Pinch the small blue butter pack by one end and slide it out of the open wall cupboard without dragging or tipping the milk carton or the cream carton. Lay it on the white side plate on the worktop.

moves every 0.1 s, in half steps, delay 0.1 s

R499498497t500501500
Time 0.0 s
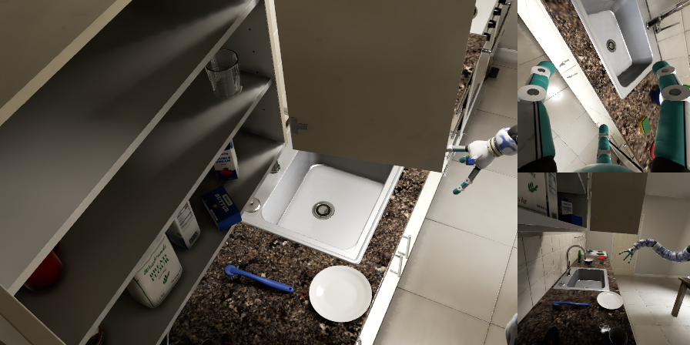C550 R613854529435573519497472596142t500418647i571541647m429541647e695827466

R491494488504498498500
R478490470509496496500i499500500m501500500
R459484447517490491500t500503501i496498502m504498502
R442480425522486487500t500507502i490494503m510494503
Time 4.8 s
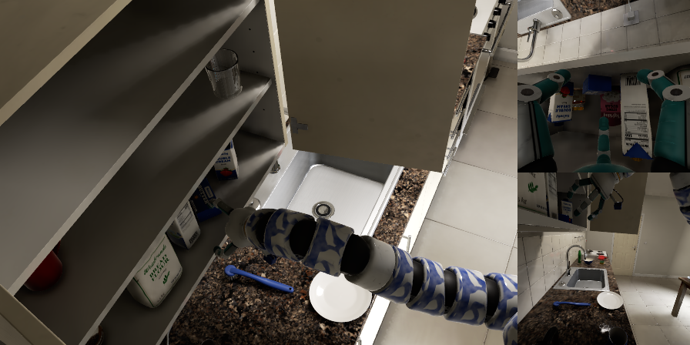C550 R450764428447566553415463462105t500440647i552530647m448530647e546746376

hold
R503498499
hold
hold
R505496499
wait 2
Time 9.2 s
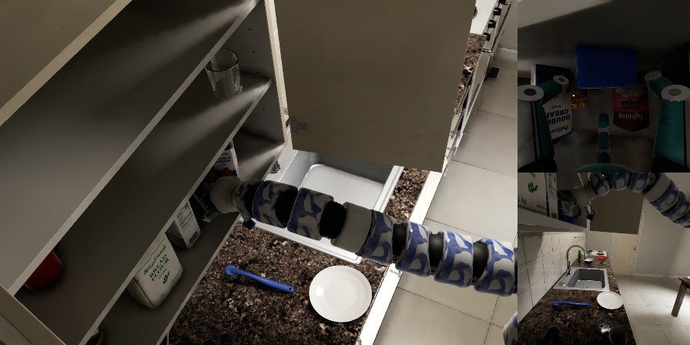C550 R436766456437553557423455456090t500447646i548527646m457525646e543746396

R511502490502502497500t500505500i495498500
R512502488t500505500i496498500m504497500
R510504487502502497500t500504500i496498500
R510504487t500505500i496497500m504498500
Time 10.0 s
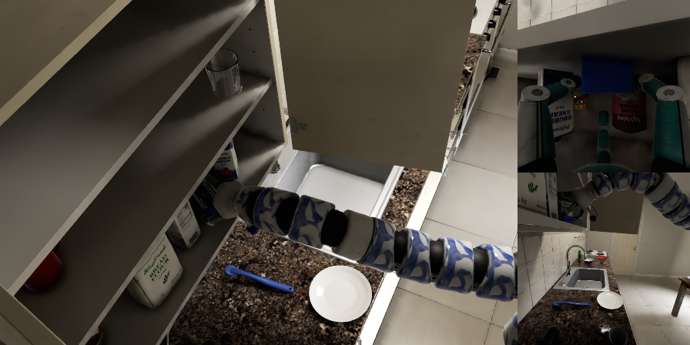C550 R438768453439554558421458456072t500456646i539523647m464521646e543748394

R505500496t500523494i474484491m525486491
R505500496t500531490i465478484m532482484
R505498496m523487488
Rt500532489i469471484m515492493
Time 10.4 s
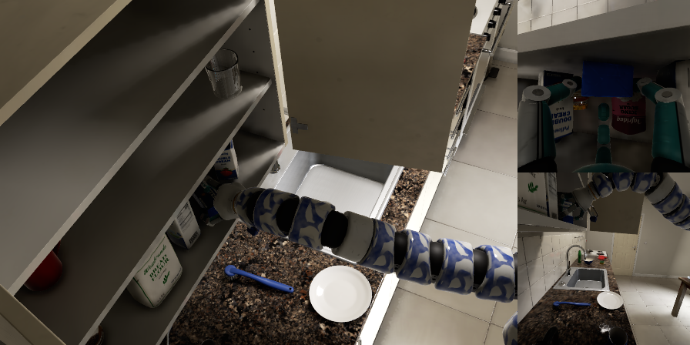C550 R439768453440554559420458456045t500460646i529528645m491506636e543749393

Ri475467485m505497500
Ri476466485
Rt500530490i476465485m504497499
Rt500529490i476465485m502498499
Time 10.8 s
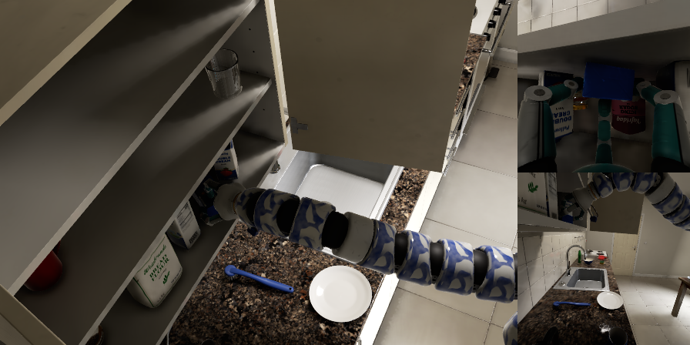C550 R439768453439554559420458456042t500461646i529527645m495504636e543749393

Rt500528491i477466486m500499500
Rt500527491i479467487m499500501
Ri480466488m498501502
Rt500526492i481466488m498502502
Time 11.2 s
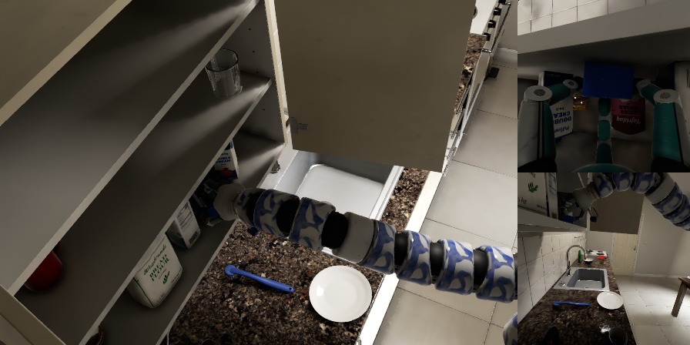C550 R439768453440554559420458456042t500461646i531526646m494504636e543749393

R505496496i480468488m499500501
hold
Ri479469488
hold
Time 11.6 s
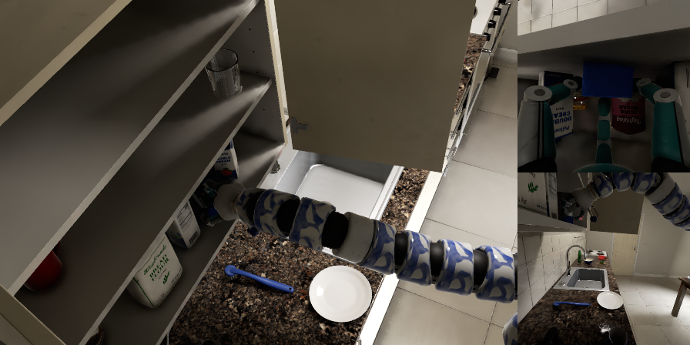C550 R439768453440554559420458456044t500460646i532525646m493504637e543750393

hold
R515494490
R529492483i480468488
R548490471
R563492461
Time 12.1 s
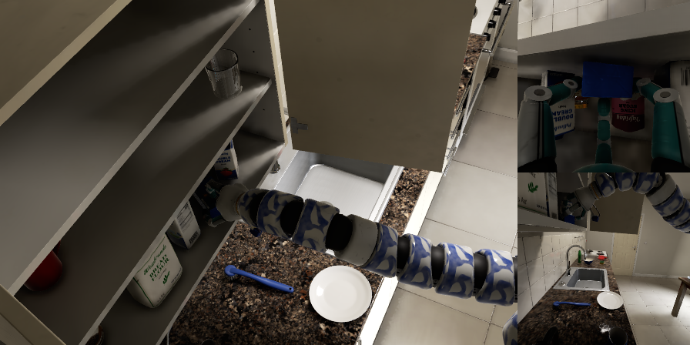C550 R442768451439554558420458456044t500460646i533524646m493504637e545755392

R576490452
R580496448
R585496449t500527491i477468487m501499499
R585498449
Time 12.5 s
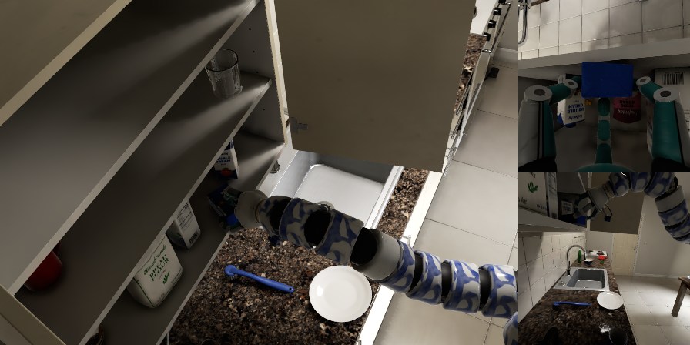C550 R455767443439554558421458456044t500460646i534524647m493504637e551766388

R587498450
R589502449
R595496448500496500500e548548482
R600504446500490500500
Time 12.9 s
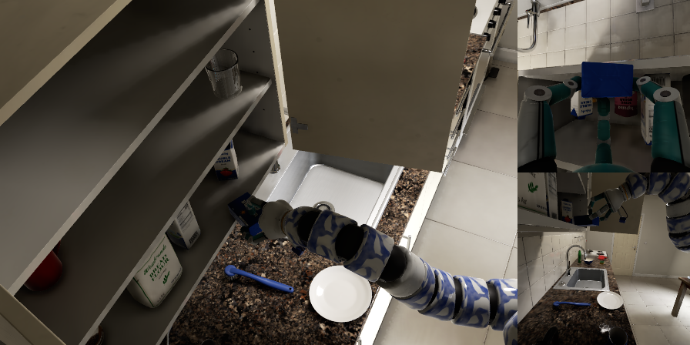C550 R469767435438554557421458455044t500460646i535524647m494504637e558775384

R594530456501482498500e563572496
R585568472501480498500e567594487
R567600494501480498500t500528491i476468486e567606487
R556620508498484499500e570612496
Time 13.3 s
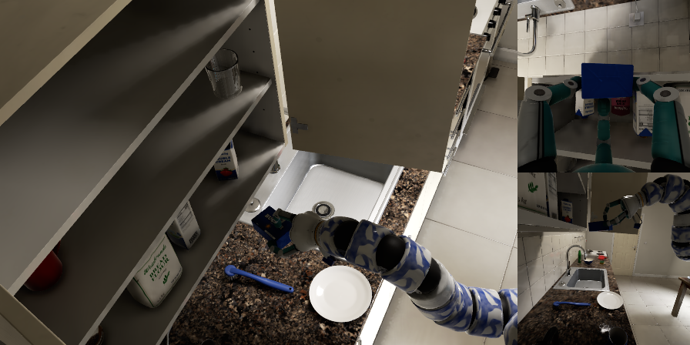C550 R483776429432553551427458447044t500460646i535523647m494503637e569790382

R544630517498486499500
R538634518500488500500
R535636519500488500500
R535638519500488500500
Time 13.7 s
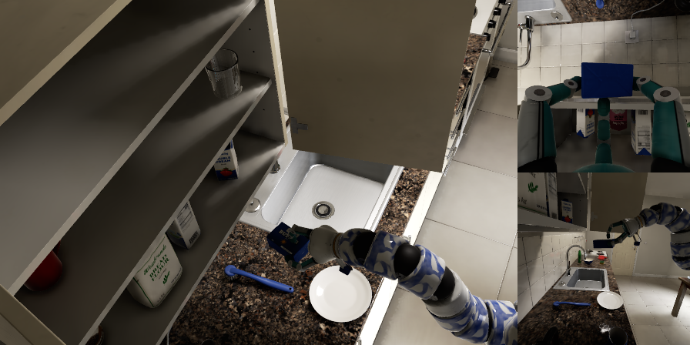C550 R489798432429554545431458441044t500460646i535523647m494503637e581808384

R534632521500490500500
R537634520500490500500
R537630520502490501500
R541634518500490500500
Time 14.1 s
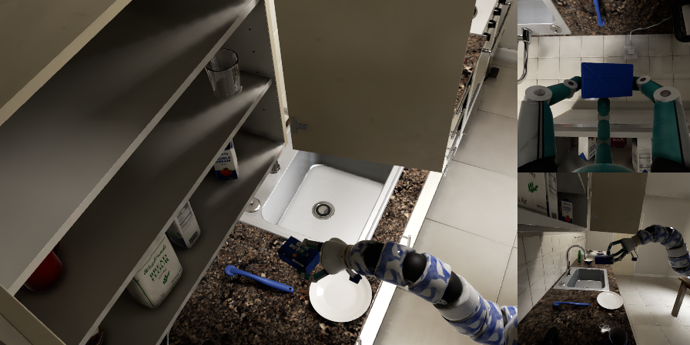C550 R494820435426554541434458437044t500460646i535523647m494503637e594824388

R542630519500492500500
R544634520500492500500
R544630520
R549634520500494500500
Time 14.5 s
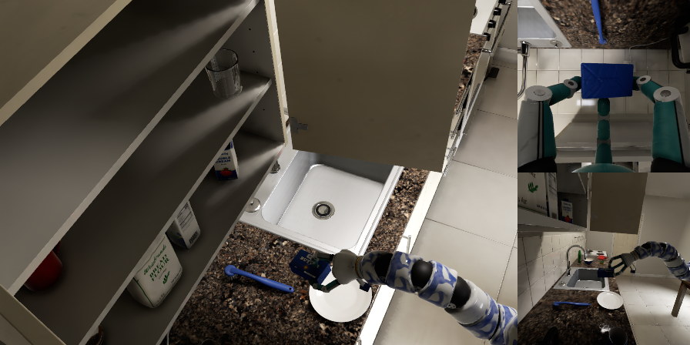C550 R501842439425554537437458434044t500460646i536523647m494503637e606838391

R550632518500494500500
R550630518500492500500
R551628517
R551620517500494500500
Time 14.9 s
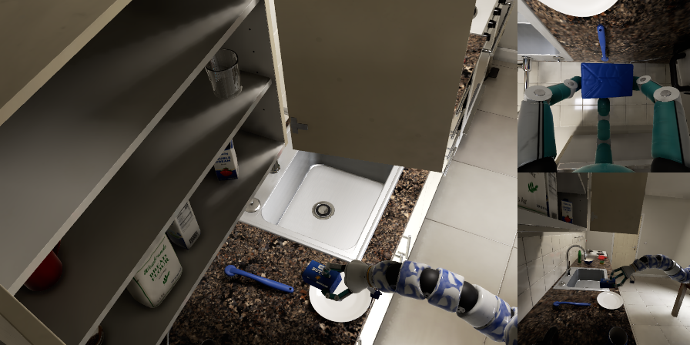C550 R508864442423554534440458432044t500460646i536523647m494503637e619849393

R545604515
R541592513
R532570510502498501500i474468485
R522550506
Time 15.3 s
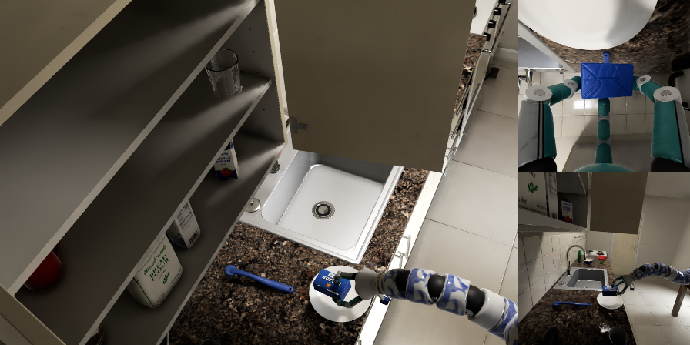C550 R515880444423554533441458431044t500460646i536523647m494503637e629857395

R512526503
hold
hold
hold
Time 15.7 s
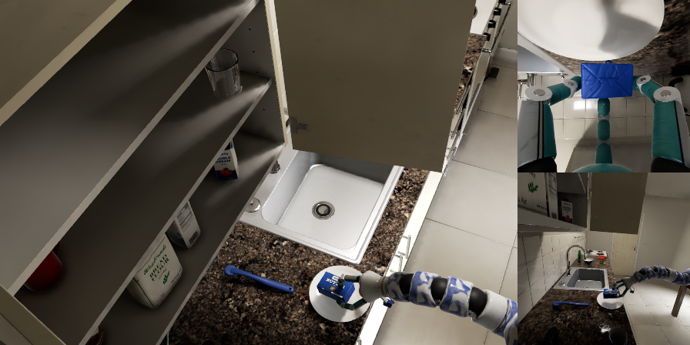C550 R517883445422554533442458430044t500460646i536523647m494503637e631859396

R501498498
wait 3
R497500498
hold
R497500498
hold
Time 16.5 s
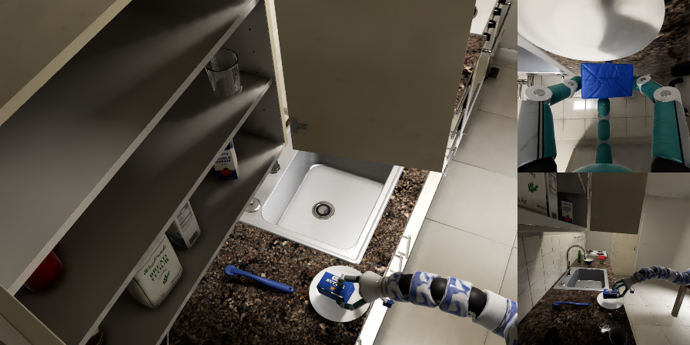C550 R516884445422554533442458430044t500460646i536523647m494503637e631859396

hold
R503512502
R509528505
R514546511
R517556515
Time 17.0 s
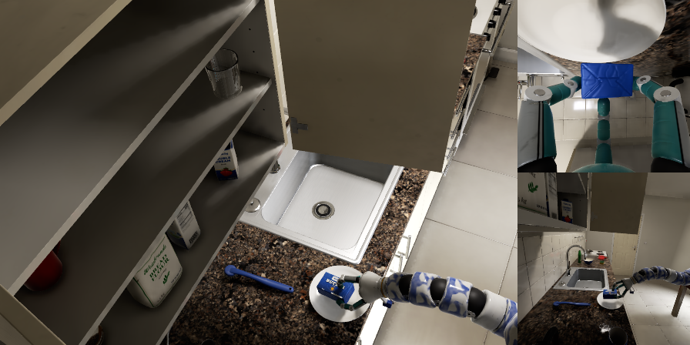C550 R517887446422554533442458430044t500460646i536523647m494503637e632860396

R516556512
R514550508
R507538504
R504526500
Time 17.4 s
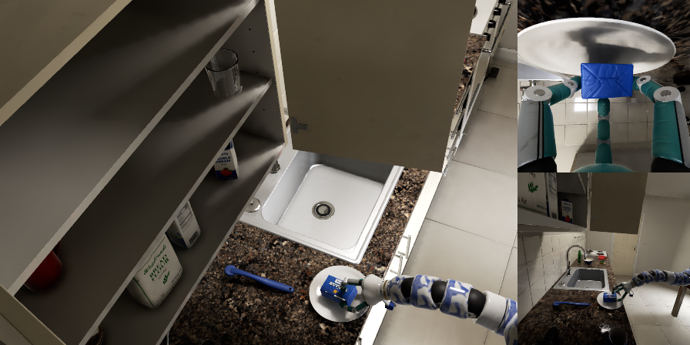C550 R519896448422554533442458430044t500460646i536523647m494503637e635863398

R501516498
hold
hold
hold
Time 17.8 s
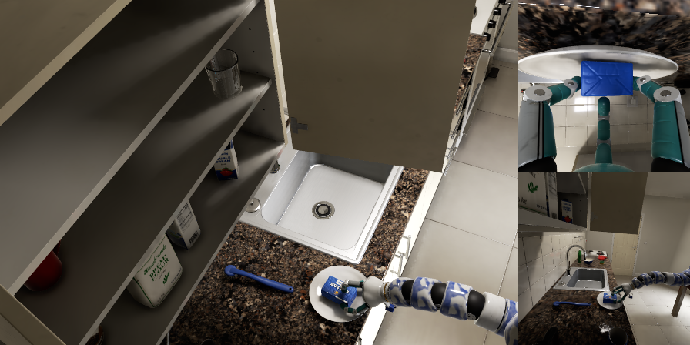C550 R519898448422553533442458430044t500460646i536523647m494503637e635863398

hold
hold
Rt500522494i476477490
Rt500508499i492492499
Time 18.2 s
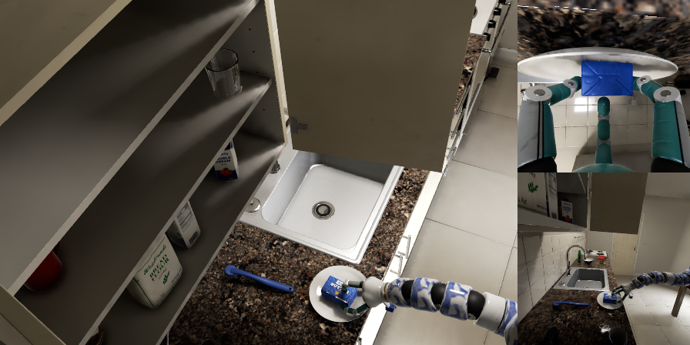C550 R519898448422554533442458430044t500460646i535523647m494503637e635863398

Rt500499500i501500500m499501500
Rt500497500i504500500m497502501
Rt500495500i505501500m495503501
R501500498t500483499i515506499m470517508
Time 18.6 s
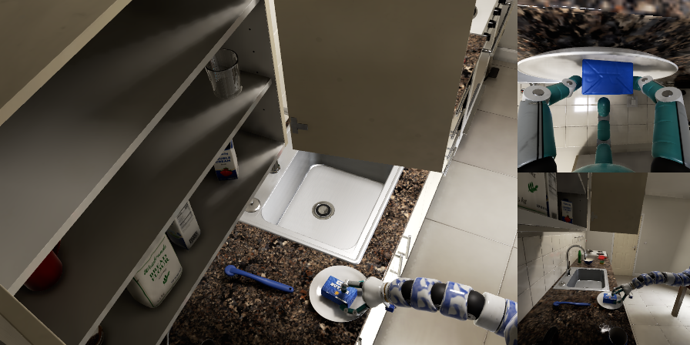C550 R519898448422554533442458430050t500456647i538525647m492505637e635863398

Rt500481500i519508499m464520509
Rt500490500i511504499m467519507
Rt500499500i501499499m480511502
Rt500503500i496497500m490506500
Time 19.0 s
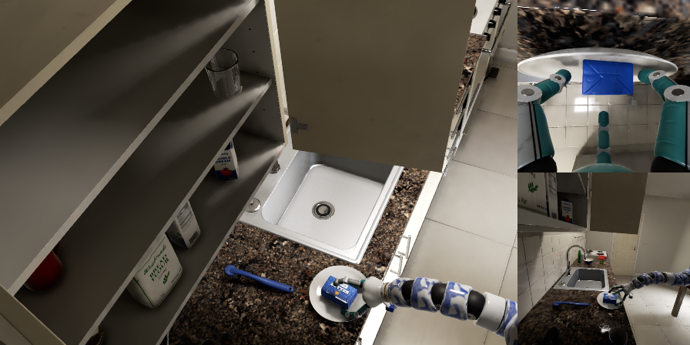C550 R520898448422554533442458430097t500442647i553531646m456525646e635863398

R501498498
R505484496498500499500
R512466496
R522442490498500496500
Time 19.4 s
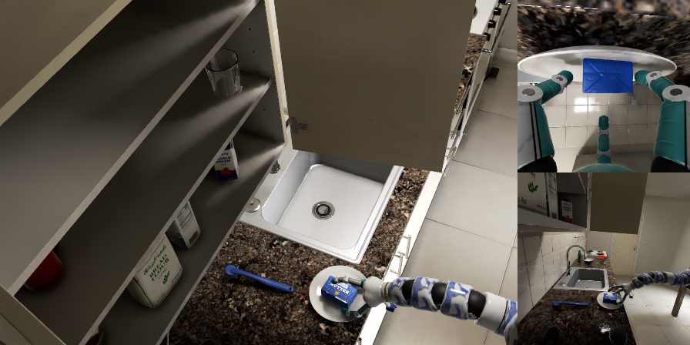C550 R520897448423554532441458431097t500443647i549528647m452528646e636863398

R534422486499500495500
R551408477496500491500
R566402472495500485500
R571406468493500481500e519460488
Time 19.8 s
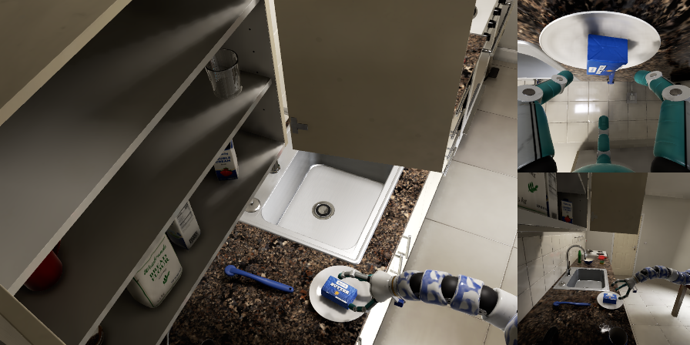C550 R528883445425559531439459432097t500443647i549528647m452528646e640859396

R564414471494498482500e512462488
R552434475494498487500e505468491
R539454482495500490500e504476498
R523472488e500484500
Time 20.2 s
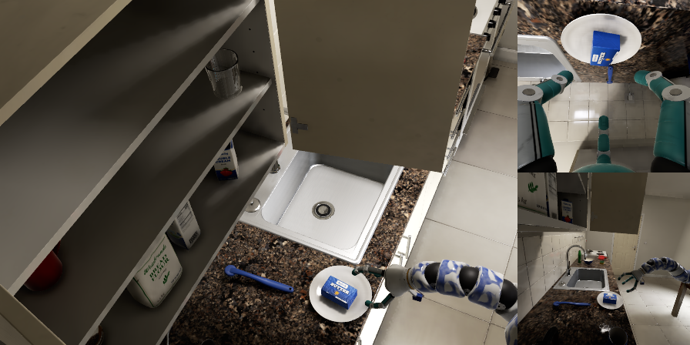C550 R538871441430565529437462433097t500443647i549528647m451528646e642853395

R510488495499500495500
R504496498
hold
hold
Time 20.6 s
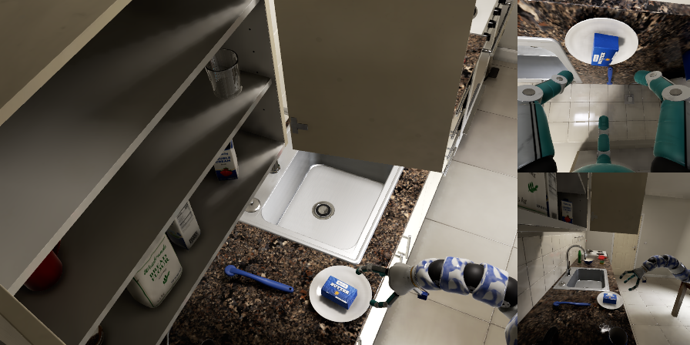C550 R539870440432567528436463433097t500443647i549528647m451528646e641852395

hold
hold
hold
hold
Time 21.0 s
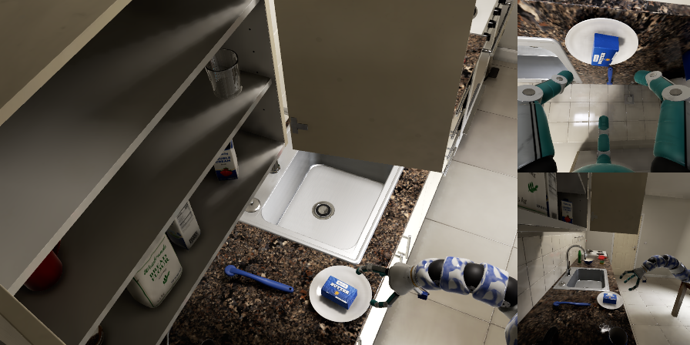C550 R539870440432567528436463433097t500443647i549528647m451528646e641852395

hold
hold
hold
hold
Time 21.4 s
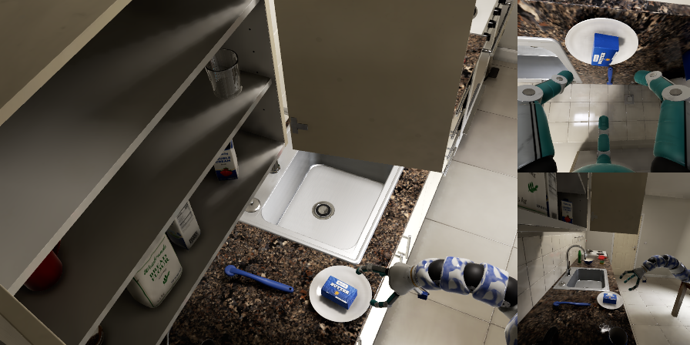C550 R539870440432567528436463433097t500443647i549528647m451528646e641852395

done
